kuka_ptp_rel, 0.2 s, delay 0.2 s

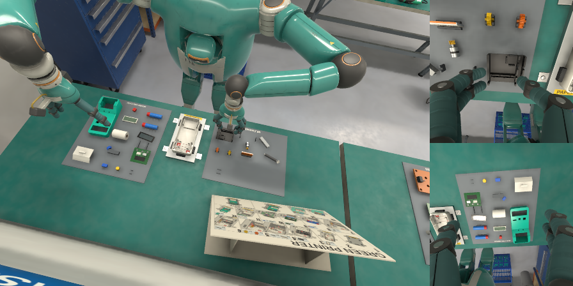R joints 119 68 -89 83 -71 91 -50, 553 -257 234, 0 0 -100, -1 -100 0, 126, tips 0 -75 146, 12 74 147, -12 74 147. L joints 100 68 -88 130 -95 75 -6, 367 172 56, 0 3 -100, 0 -100 -3, 47, tips 0 33 145, 12 -31 147, -12 -31 147. Torso joints 440. Base. Camera 815 156 761, -46 -3 -89, -21 98 8

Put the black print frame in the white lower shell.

L: PTP_REL {A1 -1.48, A2 -1.29, A3 -0.91, A4 -0.87, A5 -2.26, A6 -0.43, A7 0.51}
L: GRIP(47.5)
